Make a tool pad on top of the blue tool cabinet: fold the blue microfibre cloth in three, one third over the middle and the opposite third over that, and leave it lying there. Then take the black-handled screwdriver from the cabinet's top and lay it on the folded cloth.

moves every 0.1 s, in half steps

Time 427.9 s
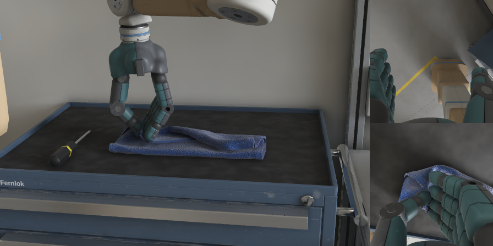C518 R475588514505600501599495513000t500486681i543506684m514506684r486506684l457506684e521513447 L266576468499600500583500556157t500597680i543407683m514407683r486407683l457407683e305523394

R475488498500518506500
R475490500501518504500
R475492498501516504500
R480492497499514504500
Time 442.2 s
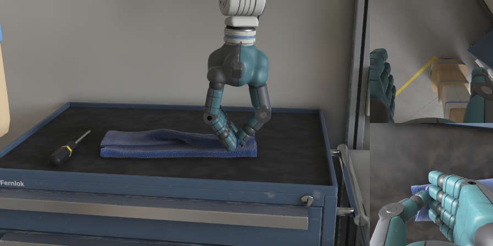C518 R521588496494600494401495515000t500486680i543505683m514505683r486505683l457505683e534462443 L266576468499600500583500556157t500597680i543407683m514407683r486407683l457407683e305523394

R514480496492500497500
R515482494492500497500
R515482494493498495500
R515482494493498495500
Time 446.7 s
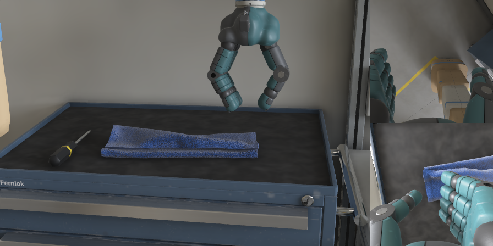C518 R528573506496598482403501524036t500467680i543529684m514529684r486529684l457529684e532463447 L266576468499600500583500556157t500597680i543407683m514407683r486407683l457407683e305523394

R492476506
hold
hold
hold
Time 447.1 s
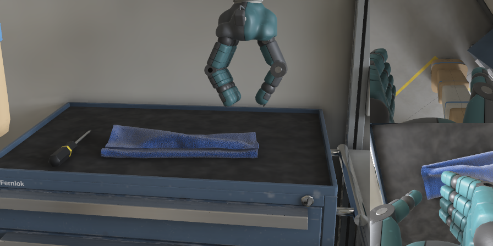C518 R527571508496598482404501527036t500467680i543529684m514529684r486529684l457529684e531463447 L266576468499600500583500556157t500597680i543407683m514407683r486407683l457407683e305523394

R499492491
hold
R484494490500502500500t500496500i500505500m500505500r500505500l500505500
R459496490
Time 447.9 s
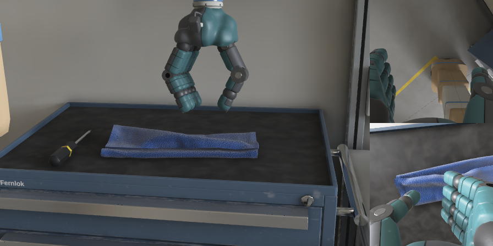C518 R507573506496598483404501529044t500464681i543534684m514534684r486534684l457534684e531463449 L266576468499600500583500556157t500597680i543407683m514407683r486407683l457407683e305523394

R394502482512502502500
R393502480511504504500
R394502482509504503500
R394504482508502503500
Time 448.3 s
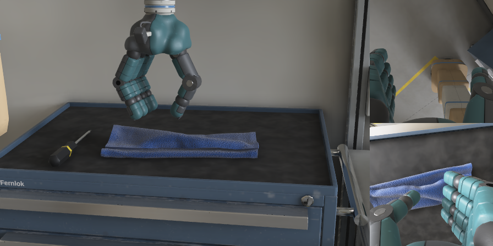C518 R481574503496600491405499531044t500464681i543534684m514534684r486534684l457534684e532473448 L266576468499600500583500556157t500597680i543407683m514407683r486407683l457407683e305523394

R393506484507502505500
R391506484508502503500
R391506484508502503500
R391506484506502502500
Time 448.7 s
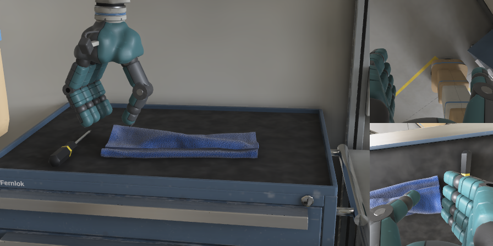C518 R460576501495600497405496532044t500464681i543534684m514534684r486534684l457534684e526504447 L266576468499600500583500556157t500597680i543407683m514407683r486407683l457407683e305523394

R394506482506502502500
R396506483506502500500
R408506485506502500500
R428504488
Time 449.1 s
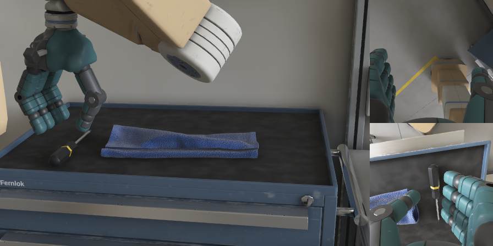C518 R436578498494600502406494533045t500464681i543534684m514534684r486534684l457534684e504533447 L266576468499600500583500556157t500597680i543407683m514407683r486407683l457407683e305523394

R455500489502500501500
R484498492
R499498496
hold
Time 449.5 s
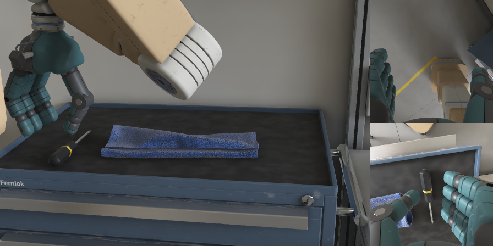C518 R432578498494600502406494533045t500464681i543534684m514534684r486534684l457534684e497539446 L266576468499600500583500556157t500597680i543407683m514407683r486407683l457407683e305523394

hold
hold
hold
R500500500
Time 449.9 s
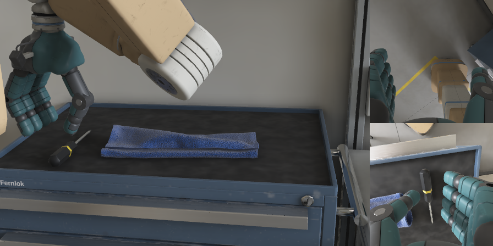C518 R432579498494600502406494533045t500464681i543534684m514534684r486534684l457534684e497539446 L266576468500600500583500556157t500597680i543407683m514407683r486407683l457407683e305523394

hold
hold
R501500498
R505508498500494500500
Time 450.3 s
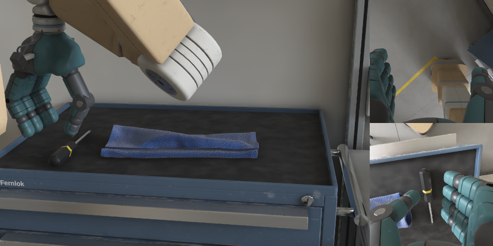C518 R432580498494600502406494533045t500464681i543534684m514534684r486534684l457534684e497540446 L266576468499600500583500556157t500597680i543407683m514407683r486407683l457407683e305523394

R508516494501488498500
R511526493501484498500
R510532495501484498500
R508534496501490498500
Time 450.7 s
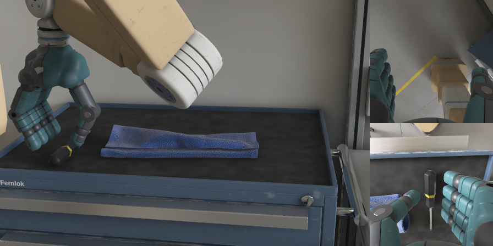C518 R434585498495600502403495523045t500464681i543534684m514534684r486534684l457534684e496542442 L266576468499600500583500556157t500597680i543407683m514407683r486407683l457407683e305523394

R503530497
R501516498
hold
R499496496
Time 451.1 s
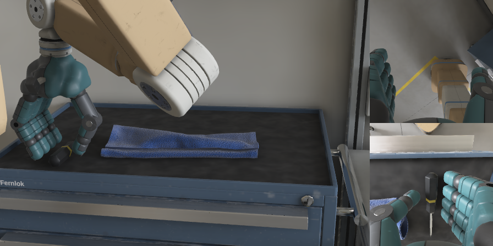C518 R434590498495600501402495521045t500464681i543534684m514534684r486534684l457534684e495544440 L266576468499600500583500556157t500597680i543407683m514407683r486407683l457407683e305523394

R499496496500500500500
hold
R501500498
R499504497
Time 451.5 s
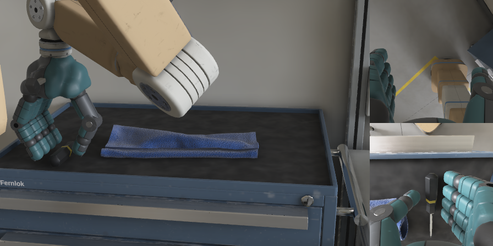C518 R434591498495600501402495521045t500464681i543534684m514534684r486534684l457534684e495544439 L266576468499600500583500556157t500597680i543407683m514407683r486407683l457407683e305523394

R499506496500498500500
R499506496
R499506496
R499508496
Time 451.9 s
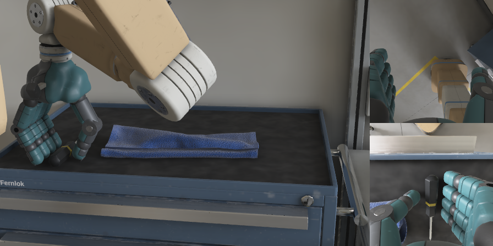C518 R434593497495600501402495520045t500464681i543534684m514534684r486534684l457534684e494545438 L266576468499600500583500556157t500597680i543407683m514407683r486407683l457407683e305523394

R501508498
R501506498
R499496497t500499500
hold
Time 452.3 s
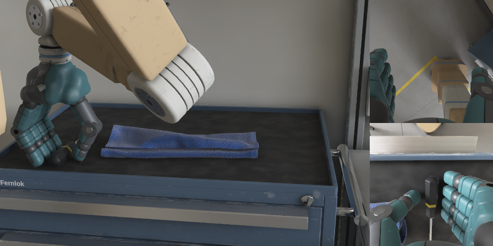C518 R434593497496600501402496520044t500464680i543534684m514534684r486534684l457534684e493546438 L266576468499600500583500556157t500597680i543407683m514407683r486407683l457407683e305523395

R501496498
hold
hold
hold
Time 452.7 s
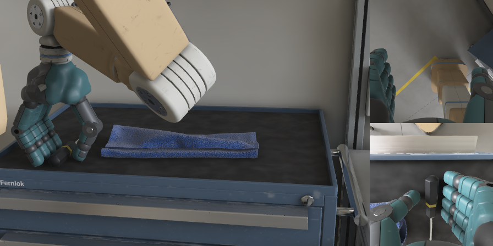C518 R434593497495600501402495521044t500464680i543534684m514534684r486534684l457534684e494546438 L266576468499600500583500556157t500597680i543407683m514407683r486407683l457407683e305523394

Rt500505500i500495500m500495500r500495500l500495500
hold
Ri500495500m500495500r500495500l500495500
Rt500505500i500495500m500495500r500495500l500495500
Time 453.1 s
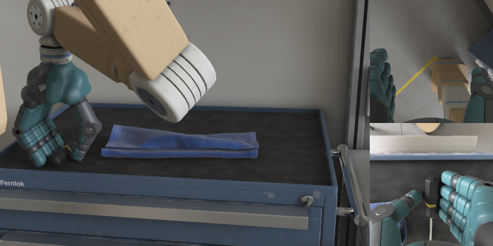C518 R434593497495600501402495520036t500467680i543529684m514529684r486529684l457529684e494546438 L266576468499600500583500556157t500597680i543407683m514407683r486407683l457407683e305523394

Rt500505500i500495500m500495500r500495500l500495500
Ri500495500m500495500r500495500l500495500
Rt500505500i500495500m500495500r500495500l500495500
Rt500504500i500495500m500495500r500495500l500495500
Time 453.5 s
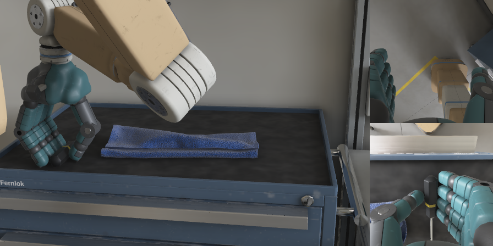C518 R434593497495600501402495520026t500472680i543524684m514524684r486524684l457524684e494546438 L266576468499600500583500556157t500597680i543407683m514407683r486407683l457407683e305523394

Rt500504500i500495500m500495500r500495500l500495500
Rt500499500i500495500m500499500r500495500l500495500
Ri500494500m500501500r500500499l500499500
Ri500494500r500501500
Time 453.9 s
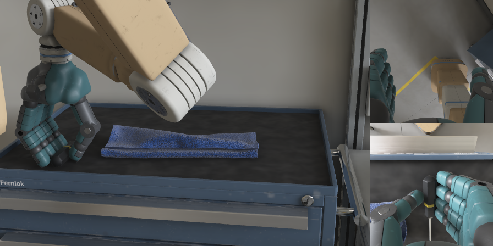C518 R434593497495600501402495520024t500471681i543521684m514521684r486521684l457521684e494545438 L266576468499600500583500556157t500597680i543407683m514407683r486407683l457407683e305523394

Rt500501500
Rt500501500
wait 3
Ri500498500
Rt500511496i500495498m500495498r500495498l500495498
Rt500522492i500490497m500490497r500490497l500490497
Rt500530487i500486495m500486495r500486495l500486495
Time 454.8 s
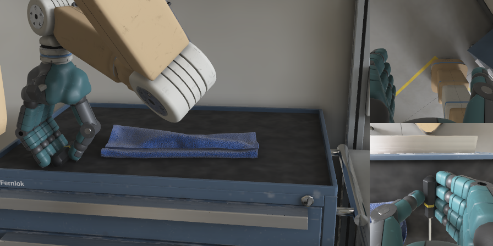C518 R434593497495600501402495521020t500473680i543519683m514519683r486519683l457519683e494546438 L266576468499600500583500556157t500597680i543407683m514407683r486407683l457407683e305523394

Rt500528488
hold
hold
R499478497
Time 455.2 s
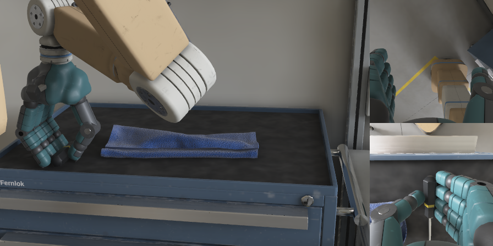C518 R434593497495600501402495521019t500474679i543519683m514519683r486519683l457519683e494546438 L266576468499600500583500556157t500597680i543407683m514407683r486407683l457407683e305523394

R501458498
R501446498
R501444498
R499448497
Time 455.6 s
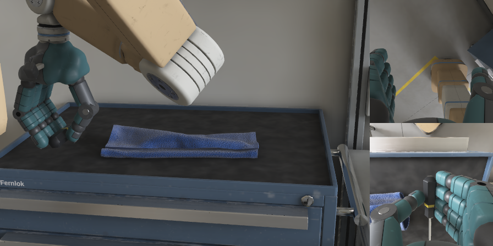C518 R434584497495600501402495520019t500474679i543519683m514519683r486519683l457519683e497541443 L266576468499600500583500556157t500597680i543407683m514407683r486407683l457407683e305523394

R499456497
R499474497
R501490498
hold
